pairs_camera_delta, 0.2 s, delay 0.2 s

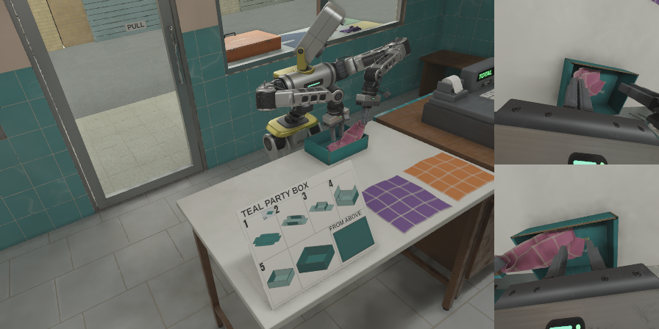R 401 -127 1580, 21 78 58, -83 46 -32, 36. L 537 -198 1628, -8 95 29, -85 9 -52, 2. Base. Camera 1732, -10 -84 -54

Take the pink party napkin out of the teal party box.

R: position x=+39 y=+22 z=+46 rotation rx=-3.3 ry=-6.2 rz=+0.6 | L: position x=+8 y=+2 z=+6 rotation rx=-2.1 ry=-1.7 rz=+3.1 grip=-1
